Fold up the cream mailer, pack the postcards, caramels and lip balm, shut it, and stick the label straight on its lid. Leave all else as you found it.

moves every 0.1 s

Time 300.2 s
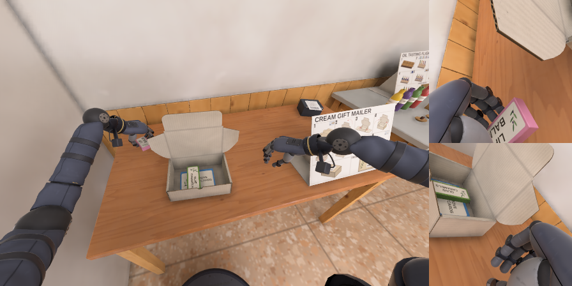C544 R551611341483598512418479554014t515532625i521561626m504561626r488562622l473563609e633558269 L417620376484597520422500437040t515481624i521426625m504426625r487430621l472430609e398598283 E492544

B470500500
B486500500
hold
hold
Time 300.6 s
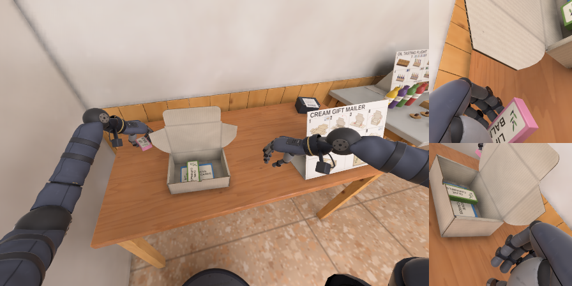C544 R551611340483598512418479554014t515532625i521561626m504561626r488562622l473563609e634558266 L417621376484597520422500437040t515481624i521426625m504426625r487430621l472430609e399598279 E492544

hold
hold
hold
hold
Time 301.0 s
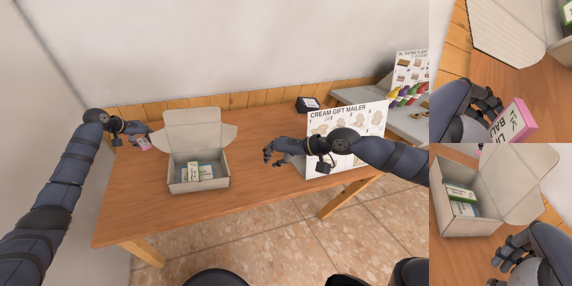C544 R551611340483598512418479554014t515532625i521561626m504561626r488562622l473563609e634558266 L417621376484597520422500437040t515481624i521426625m504426625r487430621l472430609e399598280 E492544

hold
hold
hold
L496498477498497500500t499488498r501499501
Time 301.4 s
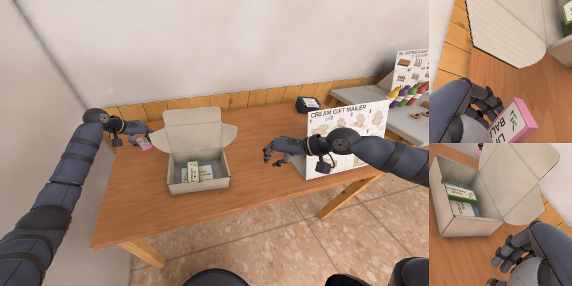C544 R551611340483598512418479554014t515532625i521561626m504561626r488562622l473563609e634558266 L417621375484597519422500437040t515481624i521426625m504426625r487430621l472430609e399598279 E492544

L493498456495494499500
L491498449494493499500t499487498m500506498
L492498450494493499500t500485497i499508499m500507498r500501500
L499499456494495499500t501483497i499509499
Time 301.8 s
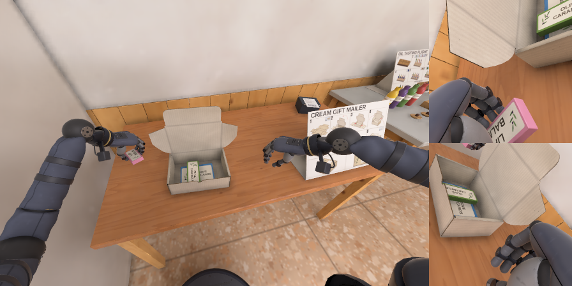C544 R551611340483598512418479554014t515532625i521561626m504561626r488562622l473563609e634558266 L414620353483598510429495429040t514481624i520426625m504426625r488430622l472430609e390603265 E492544

L507499463495499499500m500508498
L516498471497503500500i500510498
L525498479498506500500
L535499488500509499500t501485497i500508498m501507498
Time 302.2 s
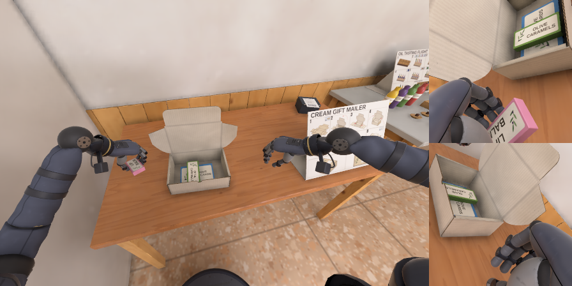C544 R551611340483598512418479554014t515532625i521561626m504561626r488562622l473563609e634558266 L422619342484598508425493434040t515481624i520427625m504427626r488430622l472430609e387605258 E492544

L543499496502513499500t501487498i500507499m501506498
L549499501502515499500t501488498i500506499
L551498504503516499500
L552498504504516499500i500507499
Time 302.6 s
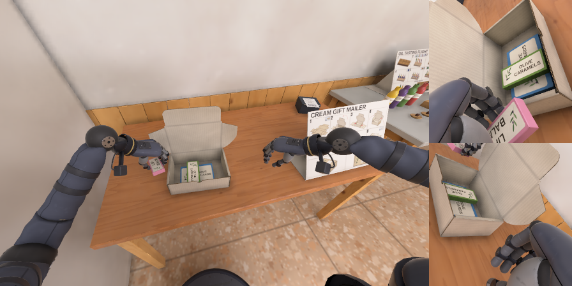C544 R551611340483598512418479554014t515532625i521561626m504561626r488562622l473563609e634558266 L444619343488598516412497453040t515482624i521426625m504427626r488430622l472430609e394607264 E492544

L551498504504516499500e526505521
L551499504503517499500
L551500504503517499500
L544504504504514499500t500486498m500506498
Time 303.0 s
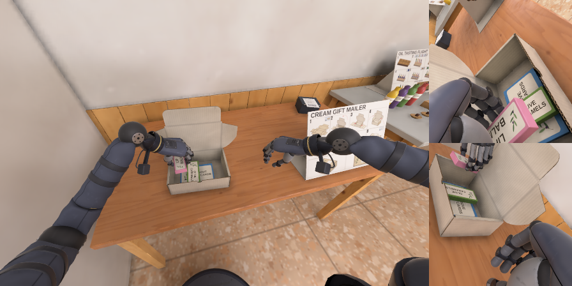C544 R551611340483598512418479554014t515532625i521561626m504561626r488562622l473563609e634558266 L467619345494597523403499476040t515482624i521426625m504427626r488430622l472430609e405609274 E492544

L535511503503511499500t500485497i500508498
L521520501502507500500t500483497i500509499m500507498
L510528501501503500500t500487498i500507499m500506498
L503529500
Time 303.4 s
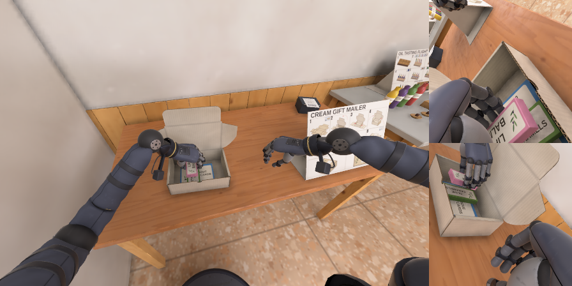C544 R551611340483598512418479554014t515532625i521561626m504561626r488562622l473563609e634558266 L475629346496597526401500485040t515482624i521426626m504427625r488430622l472430609e411611275 E492544

L500525499
L499519500
L500514500
L500507500
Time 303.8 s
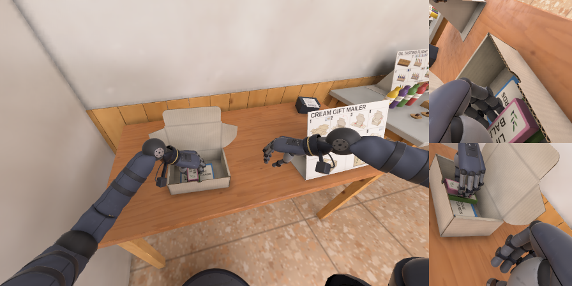C544 R551611340483598512418479554014t515532625i521561626m504561626r488562622l473563609e634558266 L475636346496597526401500484040t515482624i521427626m504427625r488430622l472430609e412614272 E492544

hold
hold
L500502500t500493499i500503499m500503499
Lt501500500i500501500m500501500
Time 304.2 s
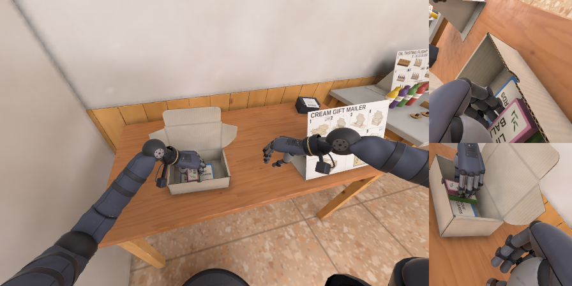C544 R551611340483598512418479554014t515532625i521561626m504561626r488562622l473563609e634558266 L475636346496596526401500484041t515482624i521426626m504427625r488430621l472430609e412614271 E492544

Lt500501500i500498500m500498500r500498500l500498500
Lt500502500i500497500m500497500r500496500l500497500
Lt500503500i500496500m500496500r500495500l500495500
Lt500507500i500492500m500492500r500491501l500488500
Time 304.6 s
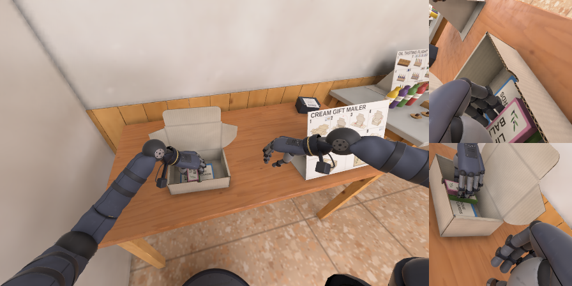C544 R551611340483598512418479554014t515532625i521561626m504561626r488562622l473563609e634558266 L475637346496597526401500484048t515485625i521423626m504423626r488426621l472426609e412614271 E492544

Lm500493500r500488500l500487500
Lt500504500r500491500
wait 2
Lt500499500
L500499500
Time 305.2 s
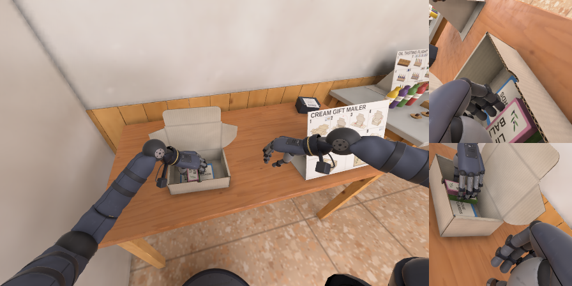C544 R551611340483598512418479554014t515532625i521561626m504561626r488562622l473563609e634558266 L475637346496597526401500484059t515490625i521417626m504417625r488416622l472414609e412614271 E492544

L500497500
L500494500
L499487500
L499477500
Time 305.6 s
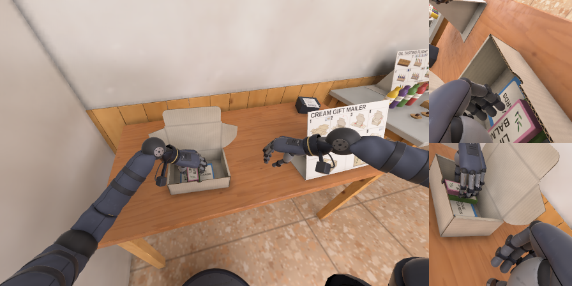C544 R551611340483598512418479554014t515532625i521561626m504561626r488562622l473563609e634558266 L475634346496597526401500485058t515489625i521417626m504417625r488416622l472414609e411613272 E492544

L500471500
L500470500
L500477500
L500490500
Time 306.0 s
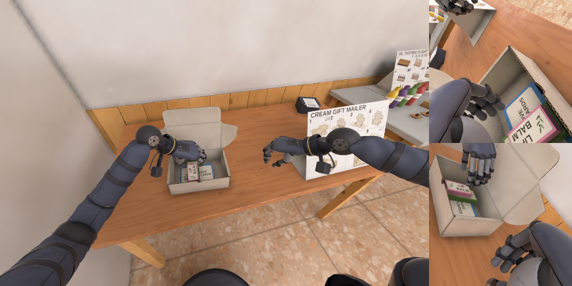C544 R551611340483598512418479554014t515532625i521561626m504561626r488562622l473563609e634558266 L475622346496596526401500484058t515489625i521417626m504417625r488416622l472414609e411609277 E492544

hold
hold
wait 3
R501500500
hold
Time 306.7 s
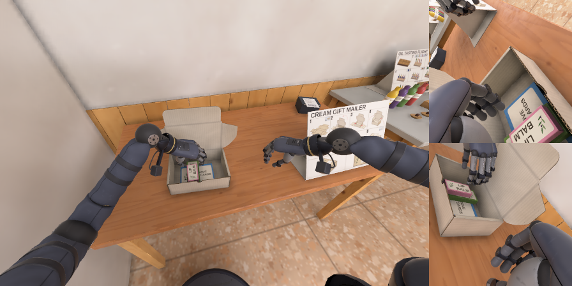C544 R551611340483598512418479554014t515532625i521561626m504561626r488562622l473563609e634558266 L475621346496597526401500484058t515489625i521417626m504417625r488416622l472414609e411609277 E492544

hold
hold
L487495496498495497500t500492500i500508500m500509500r500508500l501508500e495504492
L474490492495489494500t500488500i500512500m500512500r500512500l501512500
L468489490494486493500t500488500i500512500m500512500r500512500l500511500
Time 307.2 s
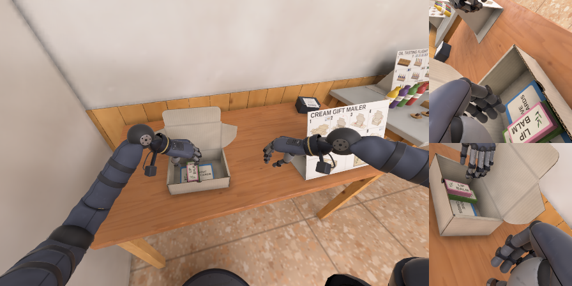C544 R552611340483598511418479554014t515532625i521561626m504561626r488562622l473563609e633558266 L470619344498597522403504476045t515483625i521423626m504424626r488423622l473422609e408610274 E492544

R495500499 L468489491494486493500t500490500i500513500m500513500r500512500l500511500
R478501499501498501500 L469489491494486493500t500490500i500512500m500511500r500512500l500511500
R459503500502496503500 L469490492495486494500t500490500i500506500m500506500r500505500l500505500
R451503501502495503500 L467491494495487494500t500495500i500504500m500504500r500505500l500505500
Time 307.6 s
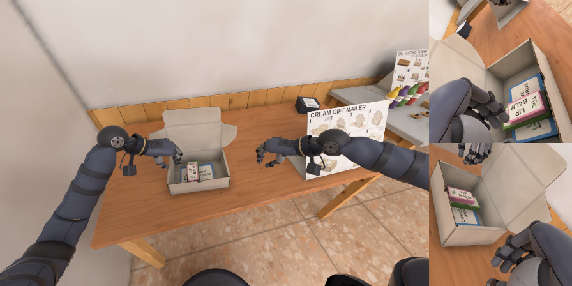C544 R542612340480597512417477551014t515532625i521561626m504561626r488562622l473563609e631561272 L456615340505599515411511456019t515471625i521437626m504437626r488436622l472434609e400611266 E492544

R449503500502495503500 L466490496496487494500t500500499
R449503500502496504500 L465491498497486494500t500496498i500505499m500503499
R450504499502496504500 L463492501499486495500t500498500i500501500m500500499
R451505501502496503500 L461492506501486495500e489500485
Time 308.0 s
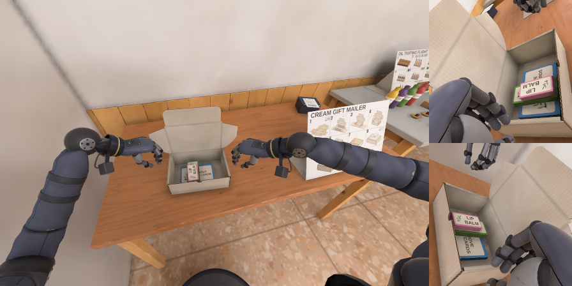C544 R519613340475596513415471545014t515532625i521561626m504561626r488562622l473563609e623570286 L441611339511599512424517438012t516467624i521441625m504440625r488439622l472437609e393610258 E492544

R451506502502496503500e471519532 L460493510502486495500m500499500
R451508503502496503500 L461495514502488496500
R451508503502496503500 L464496519503490497500
R451510503501496503500 L472496526503494498500
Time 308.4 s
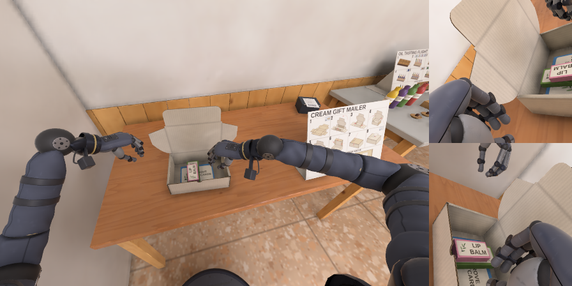C544 R497616341470594513414467538014t515532625i521561626m504561626r488562622l473563609e608579299 L424608345515597518438524425013t515467625i521439626m504439625r488439622l472437609e390609255 E492544

R453511505501497503500 L479497531503497498500
R458515506502497503500 L487499537502501498500
R465518507 L494500540502504499500
R476521508501499501500 L501499540502506499500
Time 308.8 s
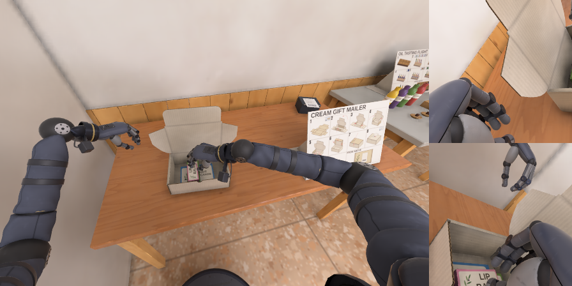C544 R478623343466593513413463534014t515532625i521561626m504561626r488562622l473563609e593588307 L417607361518596521438528427013t515467625i521439626m504439625r488439622l472437609e393605266 E492544

R487524509 L509499537502508499500
R495522507 L520499531502509499500
R498517503 L529500525502510499500
R500514501 L535500517502510499500
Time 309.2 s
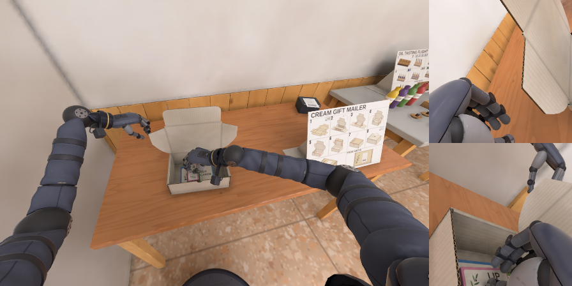C544 R474631346465593514413462533012t515534625i521561626m504561626r488562622l473563609e588592307 L425607375524595520429531436013t515467625i521439626m504439625r488439622l472437609e400598280 E492544

R501515500t500499500 L537500510502508499500
R500518500 L535501501501505499500
R499521500t500492502 L529502494
Rt499488503 L516502494
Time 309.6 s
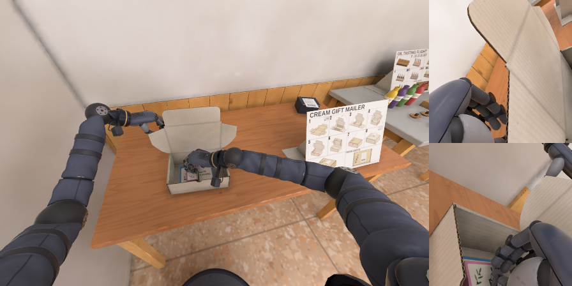C544 R474634347464592515414461533002t516544620i521561626m504561626r488562622l473563609e587593307 L440607376526595520424532443013t515467625i521439626m504439625r488439622l472437609e406600284 E492544

R499517500t499483505 L504501499500500500500
Rt499479506 L498502502
Rt499476507
Rt499474507
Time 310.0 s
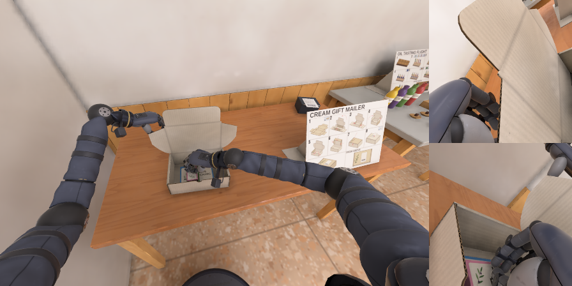C544 R474634347464592515414461533001t516545620i521561626m504561626r488562622l473563609e587593307 L441607376526595520424532443013t515467625i521439626m504439625r488439622l472437609e406600283 E492544

Rt499471507
Rt499469507 L498502503
Rt499467507 L497503504
Rt500466506 L497503505
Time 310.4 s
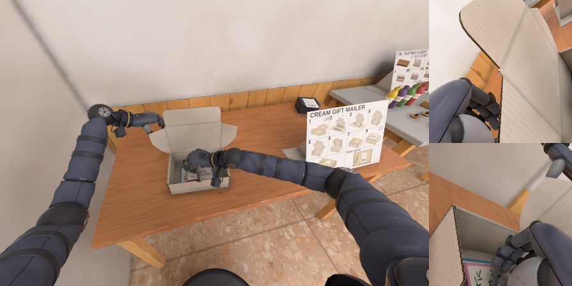C544 R474633347463592515414460533004t515542622i521561626m504561626r488562622l473563609e587593308 L441607376526595520424532443013t515467625i521439626m504439625r488439622l472437609e406600284 E492544

Rt500464505
Rt500463505
Rt500462504 L500502502
Rt500461504
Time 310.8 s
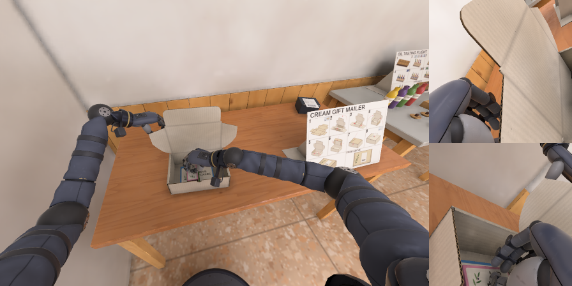C544 R473633347463592515414460533006t515540623i521561626m504561626r488562622l473563609e587593308 L441607376526595520424533443013t515467625i521439626m504439625r488439622l472437609e406600284 E492544

Rt500460503 L495503491500501500500
Rt501460503 L488504473500503500500
Rt501461502 L482507463500503499500
Rt501462502 L479511462501502497500
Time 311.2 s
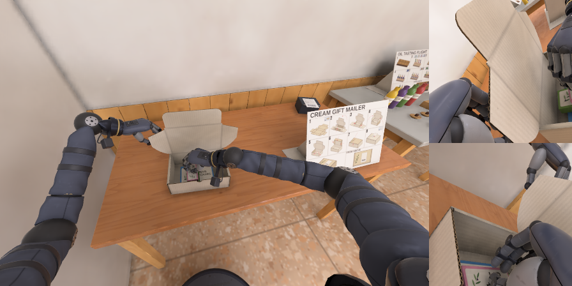C544 R473633347463592515414460533007t515539623i521561626m504561626r488562622l473563609e587593308 L436609363527594520423534446013t515467624i521439626m504439625r488439622l472437609e401605275 E492544

Rt501464502 L486512468503501495500
Rt501466503 L500511476504500493500t500501500
L512509483504498492500i500502499
Rt501465505 L519506488505495491500e514524476
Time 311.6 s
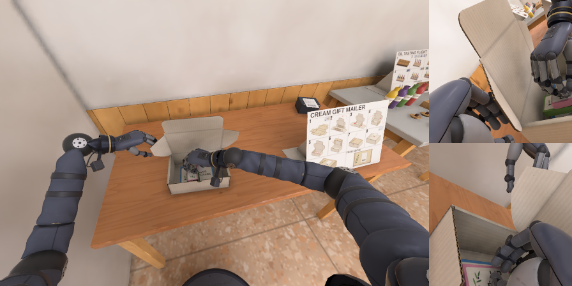C544 R473633347463592515414461533007t516539621i521561626m504561626r488562622l473563609e587593307 L437612353536589528429546447014t515467624i521439626m504439625r488439622l472437609e399614261 E492544

Rt501464505e500502499 L523503493506491491500i500502499
Rt501463505 L527499498507488491500
Rt501462505 L530498502506486493500
L531498504505485494500i501498500
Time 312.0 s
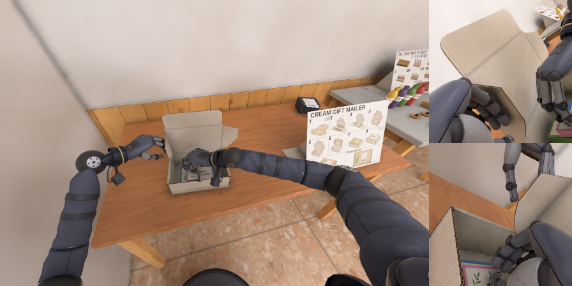C544 R473633347463592515414460533008t516538622i521561626m504561626r488562622l473563609e587592308 L448612352539581543445559440012t515468624i521442624m504439625r488439622l472437609e408624251 E492544

Rt501461504 L530499507506484495500i501497501
L528500511506483496500i501496501
Rt501460503 L526500515505482497500i500498501m500498501e535513494
L523500518504481498500m500497502e531508498
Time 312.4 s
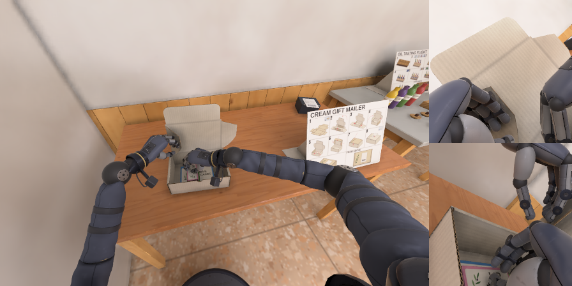C544 R473633347463592515414460533008t516538622i521561626m504561626r488562622l473563609e587592308 L458611356532575558463566434013t515468624i522439625m504441624r488439622l472437609e423631247 E492544

L519500520504482498500i500501500e532506502
L516500523503482499500i500501500m500497502e536504506
Rt502460503 L512500524502482500500m500497501e538502508
L508499523503483500500m500497501e539500508
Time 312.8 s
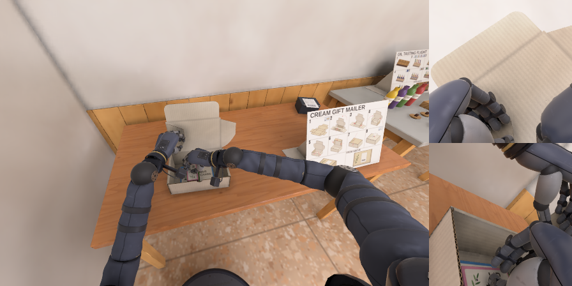C544 R473633347463592515414460533008t516538623i521561626m504561626r488562622l473563609e587592308 L464610366514572568486570430013t515468624i521439626m504440626r488439622l472437609e437633248 E492544

L504499521502484500500e536499508
L501500520501485500500e531497510
L499500515500490500500m500496501e521496508
Le509498503
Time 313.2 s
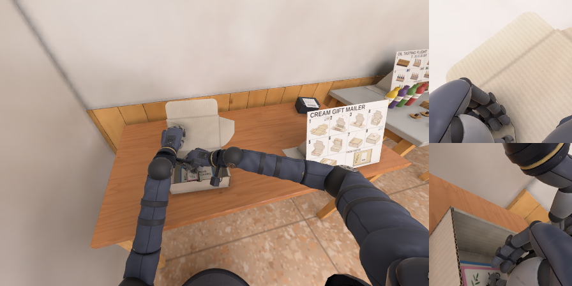C544 R473632347463592515414460533009t516537623i521561626m504561626r488562622l473563609e587592308 L463609371502571571499571429012t515468624i521441625m504440625r488439622l472437609e450632252 E492544

hold
Li500497500m500496501
Lm500496501
Rt501461502 L499502493497503501500i499497501e478502498
L497501475493509501500e443502495
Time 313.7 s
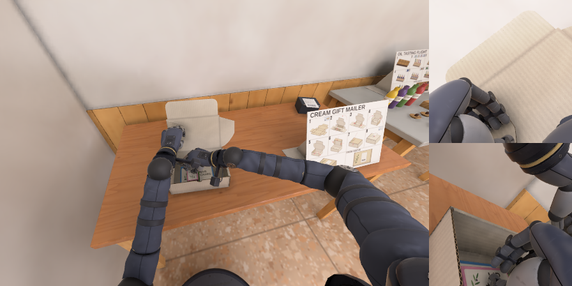C544 R473633347463592515414460533009t516537623i521561626m504561626r488562622l473563609e587592308 L463609370502571570497570429014t515468624i521439625m504438625r488439622l472437609e447632251 E492544

L494501464490513501500e421496494
L492501461489514501500i500501500e424490494
L490501462488514502500m499500500
L489500464487514503500m499501500
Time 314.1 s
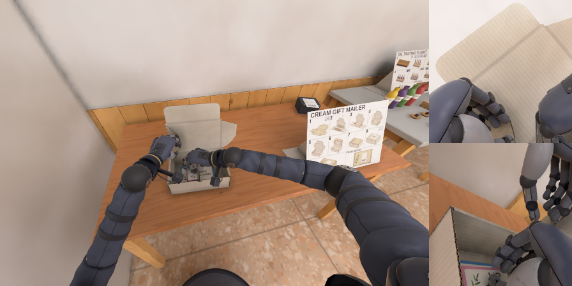C544 R473633347463592515414460533009t516537622i521561626m504561626r488562622l473563609e587592308 L461609352513581557482559421016t515468624i520438626m504436626r488439622l472437609e418629248 E492544

Rt500462504 L488499468488515504500
Rt500463504 L489500472490515504500m500502500
L492501478491516503500
L495502484493516503500
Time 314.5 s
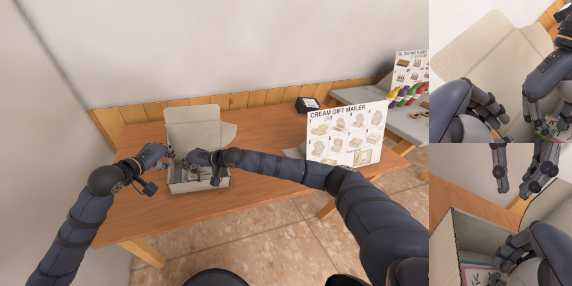C544 R473633347463592515414460533009t516537622i521561626m504561626r488562622l473563609e587592308 L457609339519589542461546420014t515468624i520439626m503438626r488439622l472437609e400621245 E492544

Rt500464504 L496503487494517503500
L496504488494517503500m501501500
L497502492496512502500
L499502497498506500500
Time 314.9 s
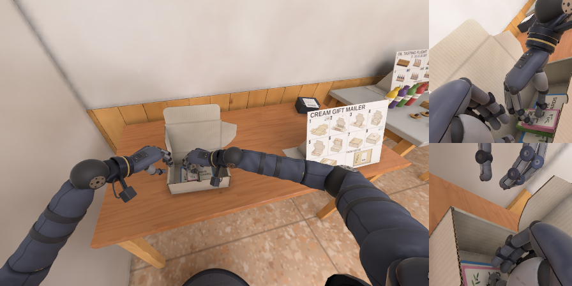C544 R473633347463592515414460533009t516538622i521561626m504561626r488562622l473563609e587592308 L456610332523592531442538428014t515468624i520439626m504439626r488439622l472437609e390613245 E492544

hold
L499501503499500500500
hold
Rt500461503i500502500m500503500r500503500l500503500
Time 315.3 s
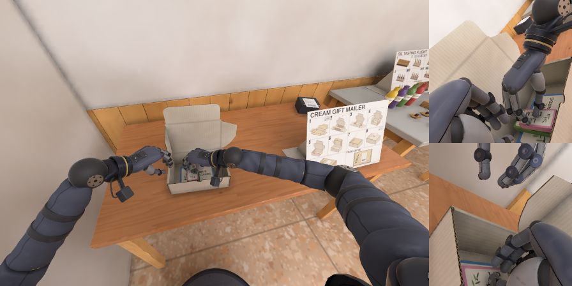C544 R473633347463592515414460533008t516538622i521561626m504561626r488562622l473563609e587592308 L455610332524593530441538428014t515468624i520439626m504439626r488439622l472437609e389613245 E492544

R505512495t500460503
R509497490t500459502i500502500r500502500
R514485487t501460502
R518478487499501499500t501471499
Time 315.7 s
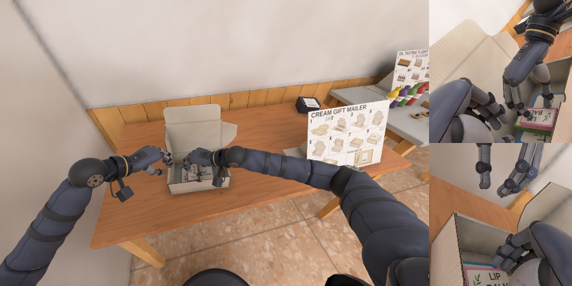C544 R477629343466593514413463534042t516507626i521563626m504564626r488564622l473566609e591591306 L455610332524593529441538428014t515468624i520439626m504439626r488439622l472437609e390613244 E492544

R523473489499502499500t499506501
R531476490499502497500t499527500
R539481493498503496500t499529500 L509507505500503500500
R546484494498504496500t500519498 L525516514500508500500
